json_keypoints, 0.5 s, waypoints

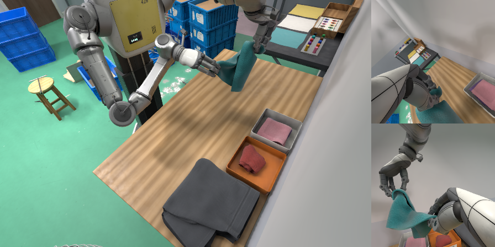R 517 91 1139, 57 58 -58, 82 -35 45, 1, tips 18 44 133, 24 60 134, 7 62 134, -11 58 132. L 606 220 1207, -2 -7 -100, 3 -100 6, 3, tips 17 -42 133, 24 -60 135, 6 -63 136, -11 -58 132. Base. Camera 955 -396 1601, -51 36 -78, 64 76 -7
{"right": {"points": [448.6, 21.1, 1208.6, 508.2, 94.8, 1134.2, 525.6, 87.4, 1143.8], "thumb": [17.6, 43.8, 132.7], "index": [24.4, 60.0, 134.3], "middle": [6.7, 62.3, 134.0], "ring": [-11.2, 57.5, 131.7]}, "left": {"points": [608.3, 227.3, 1327.0, 606.3, 207.9, 1208.0, 605.6, 231.1, 1206.5], "thumb": [17.3, -42.5, 133.4], "index": [23.9, -60.3, 134.6], "middle": [6.2, -63.5, 135.6], "ring": [-11.0, -57.9, 131.8]}, "base": [0.0, 0.0, 0.000]}

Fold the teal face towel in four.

{"right": {"points": [458.0, 14.2, 1243.7, 509.5, 78.1, 1155.6, 526.5, 75.2, 1165.7], "thumb": [18.5, 56.3, 128.0], "index": [23.4, 51.0, 132.3], "middle": [5.8, 58.5, 133.5], "ring": [-11.2, 56.5, 131.7]}, "left": {"points": [605.7, 223.5, 1320.4, 604.7, 208.3, 1200.9, 607.3, 228.1, 1200.0], "thumb": [18.3, -53.6, 129.3], "index": [23.9, -54.4, 132.6], "middle": [6.2, -58.4, 133.6], "ring": [-11.0, -58.8, 131.8]}}
